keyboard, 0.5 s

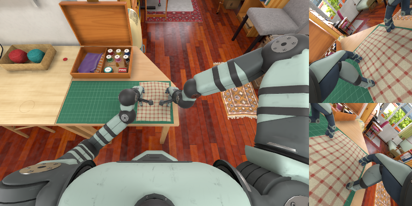R 74 593 340, -21 98 3, 1 -2 100, 68, tips 13 -1 105, 20 80 105, 5 80 105, -9 34 55. L -69 592 342, 11 99 1, -2 1 -100, 68, tips 12 1 105, 20 -80 105, 6 -79 105, -9 -33 56. Base. Head 0 62. Camera 1366, 0 88 47, 100 0 0

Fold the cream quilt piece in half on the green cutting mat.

R> a1 f9 x1 L> f9 w1 x1
